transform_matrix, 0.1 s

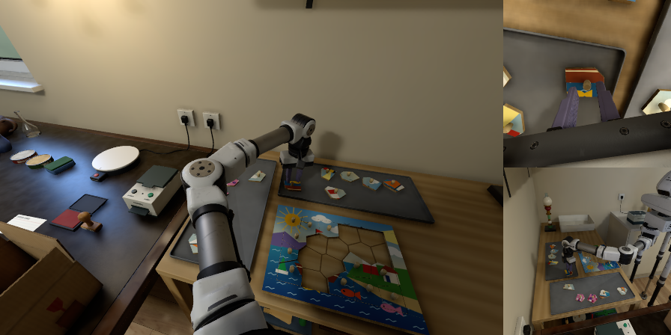R 849 -39 47, 0 0 -100, -32 95 0, 27. Base. Camera 254 15 561, 77 14 -62, 18 -98 0
matrix: -0.948 -0.317 0.002 0.849 -0.317 0.948 0.000 -0.039 -0.002 -0.001 -1.000 0.047; gripper: 0.027
base: 0.000 0.000 0.000

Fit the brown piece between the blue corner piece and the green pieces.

matrix: -0.948 -0.317 0.001 0.849 -0.317 0.948 -0.001 -0.039 -0.001 -0.001 -1.000 0.027; gripper: 0.000
